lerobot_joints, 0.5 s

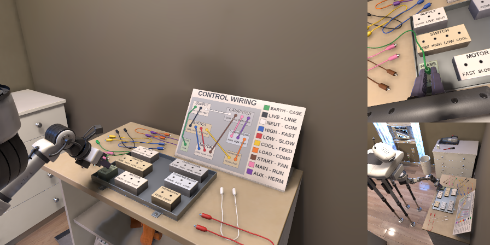R joints -115 40 92 130 -44 -78 -4, 648 221 61, 65 0 -76, -1 -100 0, 11. Torso joints 673. Base. Camera 126 -439 560, 78 49 -39, 53 -85 1
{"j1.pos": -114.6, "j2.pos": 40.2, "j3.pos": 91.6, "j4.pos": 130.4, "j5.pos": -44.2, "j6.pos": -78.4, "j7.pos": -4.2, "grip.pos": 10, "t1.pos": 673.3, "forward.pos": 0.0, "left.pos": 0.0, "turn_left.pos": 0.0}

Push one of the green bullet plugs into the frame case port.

{"j1.pos": -115.3, "j2.pos": 39.6, "j3.pos": 93.2, "j4.pos": 129.3, "j5.pos": -43.4, "j6.pos": -77.7, "j7.pos": -3.5, "grip.pos": 0, "t1.pos": 672.7, "forward.pos": 0.0, "left.pos": -0.1, "turn_left.pos": 0.0}
